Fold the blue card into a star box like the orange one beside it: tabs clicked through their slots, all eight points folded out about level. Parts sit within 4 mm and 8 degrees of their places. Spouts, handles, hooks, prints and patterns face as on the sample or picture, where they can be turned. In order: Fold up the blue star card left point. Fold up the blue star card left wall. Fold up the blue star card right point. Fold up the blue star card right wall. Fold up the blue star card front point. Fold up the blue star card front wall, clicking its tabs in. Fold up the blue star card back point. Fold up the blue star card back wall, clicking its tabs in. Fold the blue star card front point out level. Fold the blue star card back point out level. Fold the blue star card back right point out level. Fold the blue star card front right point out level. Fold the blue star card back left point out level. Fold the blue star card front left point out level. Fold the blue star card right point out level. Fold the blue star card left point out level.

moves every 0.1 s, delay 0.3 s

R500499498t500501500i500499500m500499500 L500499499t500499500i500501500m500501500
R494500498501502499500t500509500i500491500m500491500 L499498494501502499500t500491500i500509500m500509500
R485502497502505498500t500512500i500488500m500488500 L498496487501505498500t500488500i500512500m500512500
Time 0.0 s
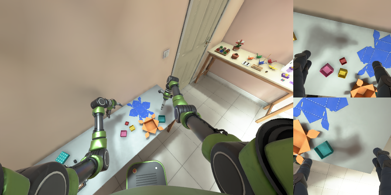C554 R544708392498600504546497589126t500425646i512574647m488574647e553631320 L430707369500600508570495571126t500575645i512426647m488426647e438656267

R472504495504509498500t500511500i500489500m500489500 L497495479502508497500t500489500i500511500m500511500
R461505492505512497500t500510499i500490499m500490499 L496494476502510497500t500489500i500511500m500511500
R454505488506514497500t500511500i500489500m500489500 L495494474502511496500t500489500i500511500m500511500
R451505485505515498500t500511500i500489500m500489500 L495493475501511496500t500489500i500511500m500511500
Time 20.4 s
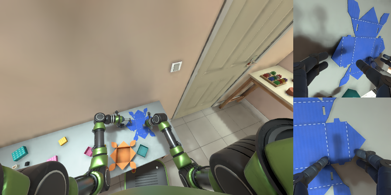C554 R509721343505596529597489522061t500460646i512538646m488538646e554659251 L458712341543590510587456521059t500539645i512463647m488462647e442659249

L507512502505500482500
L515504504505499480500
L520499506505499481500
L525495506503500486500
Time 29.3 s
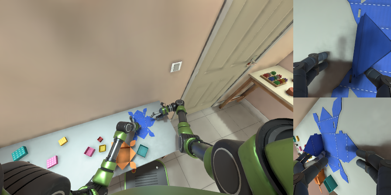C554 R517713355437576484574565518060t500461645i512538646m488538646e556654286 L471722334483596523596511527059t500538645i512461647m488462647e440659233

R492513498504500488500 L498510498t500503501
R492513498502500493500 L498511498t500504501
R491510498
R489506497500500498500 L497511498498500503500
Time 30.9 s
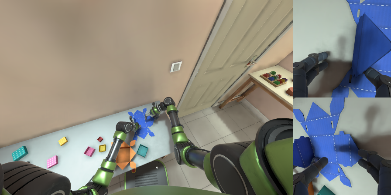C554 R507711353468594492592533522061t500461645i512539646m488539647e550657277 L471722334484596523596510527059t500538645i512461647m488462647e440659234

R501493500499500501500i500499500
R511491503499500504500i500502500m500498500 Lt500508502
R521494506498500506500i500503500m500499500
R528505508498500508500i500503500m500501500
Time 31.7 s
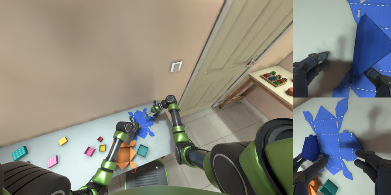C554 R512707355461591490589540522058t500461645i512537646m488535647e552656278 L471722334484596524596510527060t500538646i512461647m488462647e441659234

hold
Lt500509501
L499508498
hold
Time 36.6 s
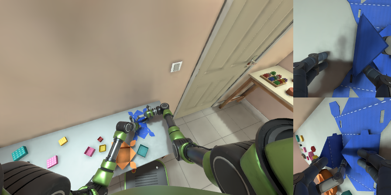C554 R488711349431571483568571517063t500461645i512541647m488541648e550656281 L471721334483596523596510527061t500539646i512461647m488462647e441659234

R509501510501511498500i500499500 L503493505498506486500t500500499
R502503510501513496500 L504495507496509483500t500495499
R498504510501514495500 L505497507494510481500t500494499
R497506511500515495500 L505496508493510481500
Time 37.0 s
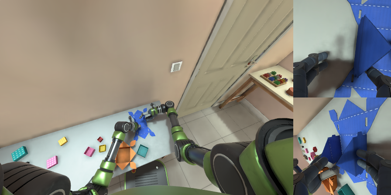C554 R496708352431571487570571513061t500461645i512538647m488539646e552656278 L471720334491597523597504525067t500546647i512461647m488462647e441659233

R497506511500515495500 L505495507492510481500
R498506511500514495500 L505492505491510481500
R498506510500513495500 L505491503491510481500
R499507509501510496500 L505492499493511481500
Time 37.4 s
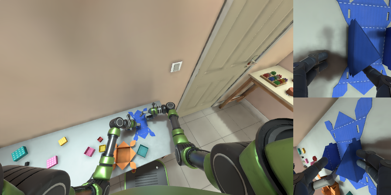C554 R496709356433575498575567501060t500461645i512538647m488539646e552657274 L473719336514598516598484515061t500540646i512462647m488462647e443659240

R499508506500507497500 L505495496496512481500
R499509504 L505498494498512481500
R498509503 L505500493499512481500
R498509502 L504501493499512482500
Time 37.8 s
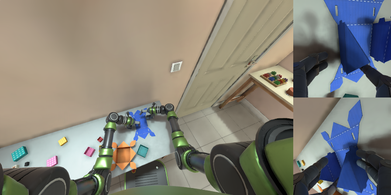C554 R495712360438578507578562491060t500461645i512538647m488539646e552658271 L475716337536593504593464505061t500539646i512462647m488462647e443659249

R499507502 L503501494499511484500
R500505501 L502500496499508489500
R500502500 L501500497
hold
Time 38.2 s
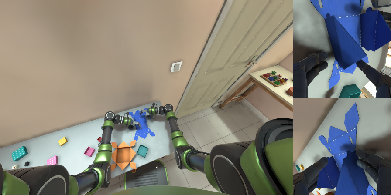C554 R495715361439579508578562489060t500461645i512538647m488539646e551657272 L477716335556583496583444493061t500539646i512462647m488462647e442658256

L500500498
hold
hold
hold
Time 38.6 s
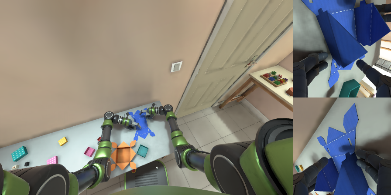C554 R495716361439579508578562489060t500461645i512538647m488539646e551657273 L478716334561579492578438490061t500539646i512462647m488462647e441658258

R496500502501498499500 L507500497500498500500
R493500504501495499500 L515500494500495501500
R488500505501490498500 L521500489500490502500
R486500505500486497500 L522500486501486503500
R483500503500483497500 L523500485501483503500
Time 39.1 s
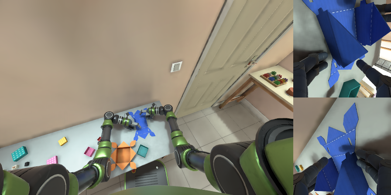C554 R494716362439579508578561490060t500461645i512538647m488539646e551657274 L479716334561579493578438490061t500539646i512462647m488462647e442658256

R481500501500482496500 L523500486500482503500
R480500499500482496500 L524500489500482503500
R479499497501481496500 L525500491500482503500
R478500494501481496500 L526500494500481503500
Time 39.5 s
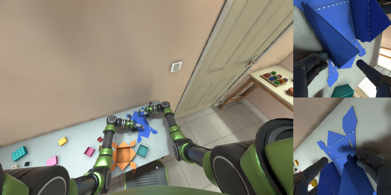C554 R489717363441581498581559503060t500461645i512538647m488539646e548654285 L486717330559581502581441503061t500539646i512461647m488462647e443659243

R477499491501481496500 L526500496499480503500
R477500488501480496500 L526500499499480503500
R478500485501480496500 L526500501499480503500
R479500482501480497500 L525500504499480503500
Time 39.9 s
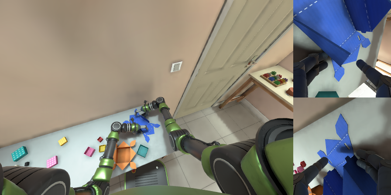C554 R482717362447583487581555521060t500461645i512538647m488539646e543649295 L495717327553583514581445521061t500539646i512462647m488462647e442659232

R482500481501482497500 L522500505499482503500
R488500486501487498500 L516499505500487502500
R494499492
hold
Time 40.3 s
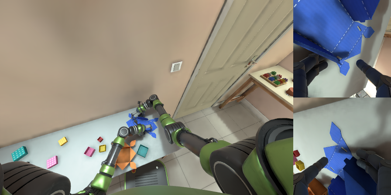C554 R475717357454586476576551540060t500461645i512538647m488539646e537645302 L503717328545586523576449540061t500539646i512462647m488462647e438658228

hold
hold
hold
hold
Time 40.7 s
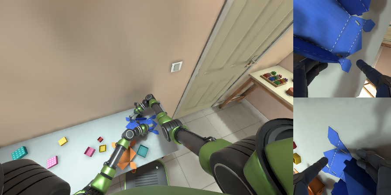C554 R473717354458587473573550547060t500461645i512538647m488539646e536644303 L506717330542586527573450547061t500539646i512462647m488462647e438658228

R500499499
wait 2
R500493507501502499500 L499493491499502501500
R501486516501504498500 L495486484499504502500
R511474519502507497500 L485475481498507503500
R523466515503509496500 L475467484498509504500
R535462507503511496500 L466462491498511506500
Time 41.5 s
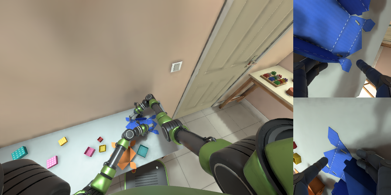C554 R473716355458587474574549546060t500461645i512538647m488539646e536643303 L506716328542587526574450546061t500539646i512462647m488462647e437658227

R542463500503512496500 L462463497498513508500
R547474491501513497500 L462473509500515511500
R549487484500513499500 L464485519501517514500
R549498478499513501500 L467495526503518515500
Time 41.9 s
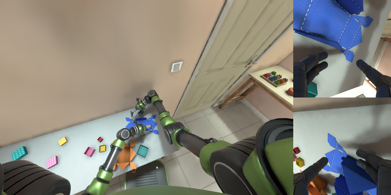C554 R480706361460589481580545539060t500461645i512538647m488539646e542649295 L498706324540589520580455539061t500539646i512462647m488462647e439657222

R549503476499512502500 L468501529504517516500
R548508475499512502500 L470508526505515517500
R546513475499512502500 L472515521504512519500
R541520478500511501500 L476527513502507521500
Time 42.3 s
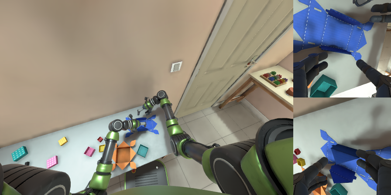C554 R496701356458590488586544527060t500461645i512538647m488539646e549655280 L485701330530594515592467521061t500539646i512462647m488462647e442659233

R536525482500509501500 L481536505500502523500
R529526486500508501500 L486541500499498522500
R524525489499506501500 L489540498498497520500
R515519492500504500500 L493534498499497515500
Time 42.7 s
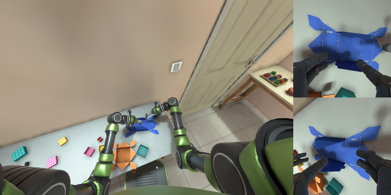C554 R511706348455589493588546515060t500461645i512538647m488539646e553658268 L475707337511598516599488508061t500539646i512462647m488462647e443659241

R508514496 L496526498499498511500
R503507498 L498516499
L499507499
hold
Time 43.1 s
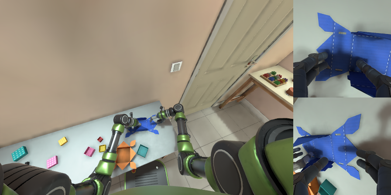C554 R519714345453588496588547509060t500461645i512538647m488539646e554659264 L471720337489598515599510511061t500539646i512462647m488462647e443659242

hold
hold
Lt500501501
hold
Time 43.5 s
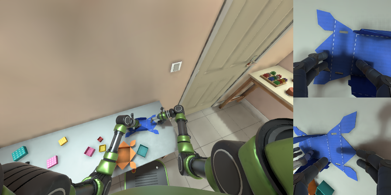C554 R519715345453588496588547509060t500461645i512538647m488539646e554659265 L471722337487598515599512511060t500538645i512462647m488462647e443659243

R499499500 Lt500502501
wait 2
R497505501 L498507499
R494511501499500499500 L498508499
R492513501
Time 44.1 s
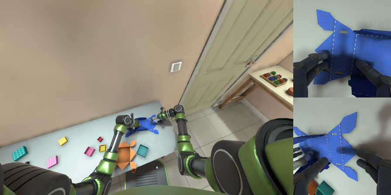C554 R519715346454588496588547509060t500461645i512538647m488539646e554659265 L471722337487598515599511511060t500539645i512462647m488462647e443659243

R491511500 L498509499t500502502
R490506499
R489502499 Lt500503502
R491498499
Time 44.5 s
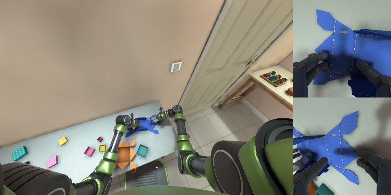C554 R517719346454589495588546508060t500461645i512538647m488539646e554659266 L471722338487598515599511511059t500538645i512462647m488462647e443659243

R494495500500500499500
R494492500500500498500m500497501 Lt500504501
R492489499501500496500i500497500m500495501 Lt500505501
R490487499501500493500i500496500m500494500
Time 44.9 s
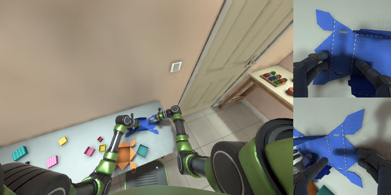C554 R514719346455589495589545508063t500461645i512541647m488542646e553659266 L471722338488598515599511511059t500537646i512462647m488462647e443659244

R488486499501500491500i500494500m500492500
R486483499501500492500i500492499m500490500 L498509498t500506501
R485481498501500494500m500489500
R484479498i500491499m500489500 Lt500507502
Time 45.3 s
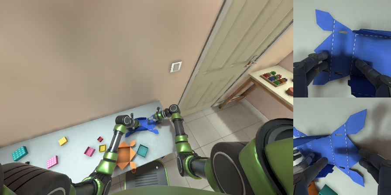C554 R512715346462592496592538509065t500461645i512543647m488543647e552659264 L471722338488598515599511511058t500537645i512462647m488462647e443659243

R483481497500500499500i500490499m500488499 Lt500508502
R486487498i500489499m500488499
R493493499i500492499m500490499 Lt500509502
R505492501499500503500 Lt500509501
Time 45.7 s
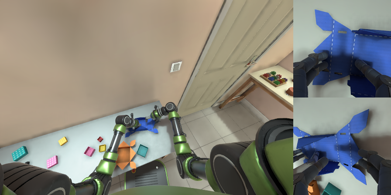C554 R508708345468595497594532509061t500461645i512539647m488539647e552659263 L471722338488598515599511511058t500537645i512462647m488462647e443659243

R516490502499500506500i500498500m500496500 Lt500509501
R526498503499500508500i500501500m500499500 Lt500509501
R531511503499500508500i500505501m500502500 L499508498t500509501
R528522502499500507500i500506501m500506500 L500507498
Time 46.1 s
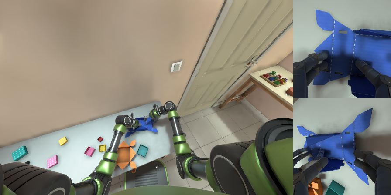C554 R509705345465594496593535509054t500461645i512532646m488532646e552659263 L471722338488598515599511511059t500538646i512462647m488462647e443659243

R520524502499500505500m500506500 L500506498t500509501
R511518501500500503500 Lt500509501
Rm500503500
L500506498t500510501
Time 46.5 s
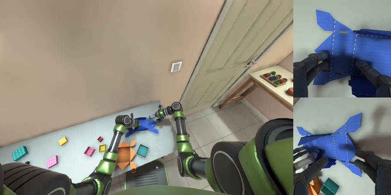C554 R517710346457590496590543508058t500461645i512537647m488535646e554659264 L471721338487598515599511511060t500538646i512462647m488462647e443659243

hold
hold
hold
hold
R501500500
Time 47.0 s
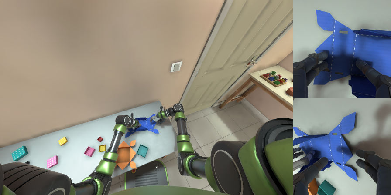C554 R519712346456590496589544508060t500461645i512538647m488538646e554659265 L471721337487598515599512511060t500539646i512462647m488462647e443659243

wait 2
R502510500500500504500
R502519501499500509500
R498520500498499515500 Lt500510500
R492512500498500519500
R485504498498500520500
R479499498498500519500 L500506498
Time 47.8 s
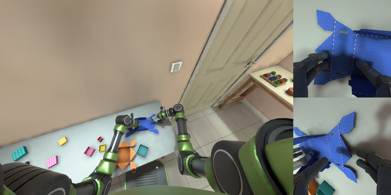C554 R519716346451587495587549508060t500461645i512538647m488538646e555659267 L471721338487598515599512511060t500539646i512462647m488462647e443659243

R474495497499500514500 Lt500509501
R472492496
R473484496500500503500
R475478496
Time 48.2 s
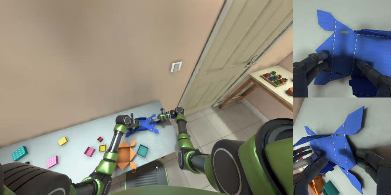C554 R513717346433574493574567507060t500461645i512538647m488538646e555658271 L471721337487598515599512511061t500540645i512462647m488462647e443659243

R477477497500500501500 Lt500508501
R478481497
R480488498m500498500 L500507498
R483494498i500498499
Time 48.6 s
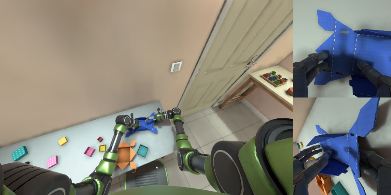C554 R504712345430571493571570507061t500461645i512539647m488539646e553658268 L471721337487598515599512511061t500540645i512462647m488462647e443659243

R487498498i500497499 L500508498t500507501
R489500498m500497501
hold
R496501499i500496500
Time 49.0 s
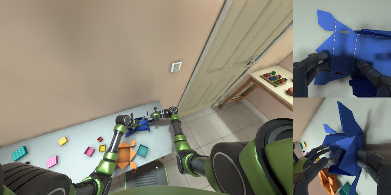C554 R498708344430571493570571507061t500461645i512539647m488539646e553659267 L471722338487598515599511511061t500540645i512462647m488462647e443659243

R504500499i500494500m500494500 Lt500508502
R512499500 L499506498
R515500501500500499500i500494500m500494500
R515502502500500498500i500498500m500497500
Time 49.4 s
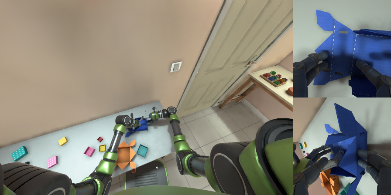C554 R496708344430571493571570507063t500461645i512541646m488541647e552659267 L471722338487598515599511511060t500539645i512462647m488462647e443659243

R511504501500500496500i500501500m500501500
R509505501500500495500i500502500m500502500
R511503501501500494500i500502500 Lt500507500
R515502501501500493500m500502500 Lt500507500
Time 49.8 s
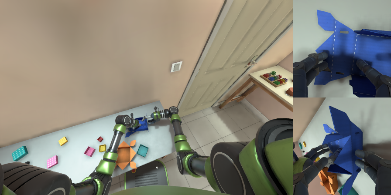C554 R501708345431572493571570507058t500461645i512535646m488535647e553659267 L471721338487598515599511511061t500540646i512462647m488462647e443659243

R518499501501500493500
R518498501500500493500 L500506498
R513498501
R507499501 Lt500506501
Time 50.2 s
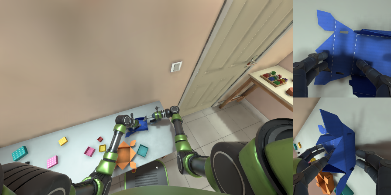C554 R505709345436577494576564508060t500460645i512537646m488537647e553659266 L471721338487598515599511511061t500540646i512462647m488462647e443659243

hold
hold
Rt500502500 Lt500506500
Lt500505500
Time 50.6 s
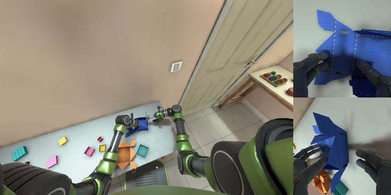C554 R509709345440580494579561508061t500460645i512537646m488538647e554659266 L471721337487598515599511511061t500540646i512462647m488462647e443659243

R495501499
R490502498500500501500 Lt500505501
R485502498
R485502498
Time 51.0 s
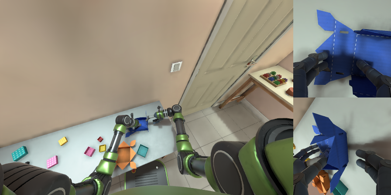C554 R509709345440580493579560508060t500461646i512537646m488538647e554659266 L471721337487598515599512511061t500540645i512462647m488462647e443659243

R489501498501500501500t500499500
Rt500499500 Lt500505501
hold
hold
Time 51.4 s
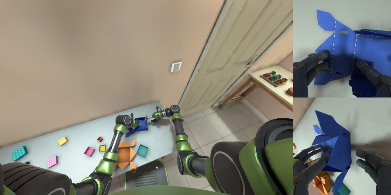C554 R505710345439579493579561508059t500462645i512537646m488538647e553659266 L471721337487598515599512511061t500540645i512462647m488462647e443659243

hold
R499502499500500495500 L498498498500500498500
R498504497501500490500 L497490499500501494500
R498506495504500486500 L493486501499501488500t500504501
R499505493507500484500 L488483504497501484500t500498500
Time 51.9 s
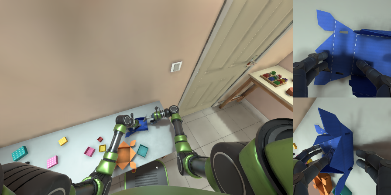C554 R504710345439579494578561508060t500461645i512537646m488538647e553659265 L471721337487598515599512511061t500540645i512462647m488462647e443659243

R500505492509501484500 L483486505495501481500t500496499
R500504493511501485500 L480488507493502480500t500496499
R501506493511502484500 L480491506493502480500
R502506495511502482500 L481493506494501481500
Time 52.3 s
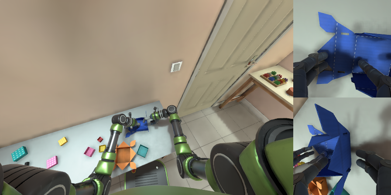C554 R504712343452588498587548511060t500461645i512537646m488538647e553659260 L469717338501599513599498510064t500543646i512462647m488462647e443659243

R503507496508503480500 L484496503496501483500t500499500
R503507497506503479500 L487497501498500485500
R503508497504503479500 L490499499500500487500
R503508498503503479500 L491500498501500489500
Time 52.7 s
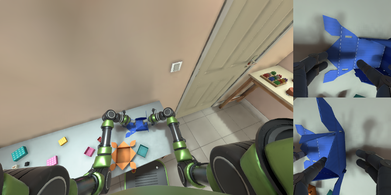C554 R504714342470595510595528513060t500461645i512537646m488538647e553659253 L463715340524597505597476510061t500540645i512462647m488462647e442659250

R503510499503503480500 L492501498501500490500
R503512499502503482500 L493502498501500491500
R502515499502502486500 L496502499501500492500
R501515499501502491500 L498503499501500494500
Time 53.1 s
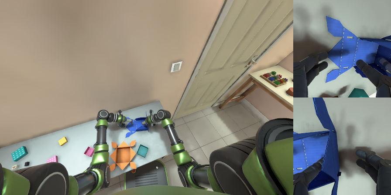C554 R506717341495599515599503511060t500461645i512537646m488538647e554659253 L460714340538592504592461509060t500539645i512462647m488462647e441659252

R501511499501501495500
hold
hold
hold
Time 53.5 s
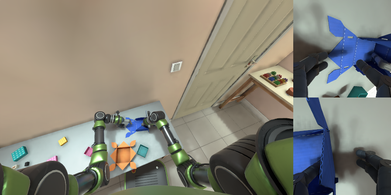C554 R507722341511598517599488508059t500462645i512537646m488538647e553659254 L458715340547588505588453509060t500539645i512462647m488462647e440659254

hold
Rt500498501
R502506498 L502502500500500501500
R502507498 L504507500499500502500
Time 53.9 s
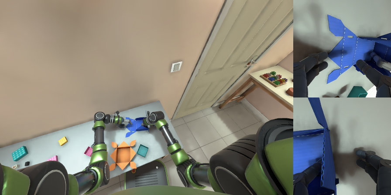C554 R507722342511598517599488508059t500462645i512537646m488538647e553659255 L458715340547588505588453509060t500539645i512462647m488462647e440659254

R502508498 L507511501
R502509498t500497502 L509512501
L510509501500500501500
Rt500496502 L511505501
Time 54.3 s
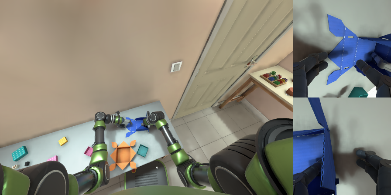C554 R507722342510598517599488508058t500462645i512537646m488538647e553659255 L459717340546589505588454509060t500539645i512462647m488462647e440659255

L510500501
L507496500
Rt500494501 L505493500500500501500
L506490501500500503500
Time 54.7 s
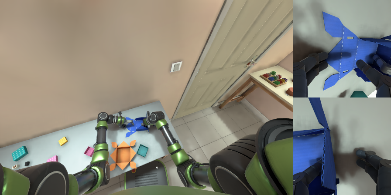C554 R507722342510598517599489508058t500463645i512537646m488538647e553659255 L462719341545589505589455509061t500539645i512461647m488461647e441659255

L509488501499500506500i500503500m500504500
Rt500493502 L511487501499500508500i500504500m500505500
L513484501499500508500i500506500m500507500
Rt500492502 L514482501499500507500i500507499m500508500
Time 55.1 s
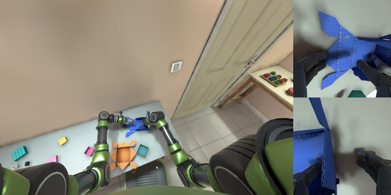C554 R507722342510598517599489508058t500463645i512537646m488538647e553659255 L464717341542591504590458509064t500539645i512458647m488458647e442659254

L516480502i500508499m500509500
Rt500491501 L517480502500500502500i500509499m500510499
L516483502500500501500i500510499m500511499
Rt500490501 L511490501500500500500i500511499m500511499
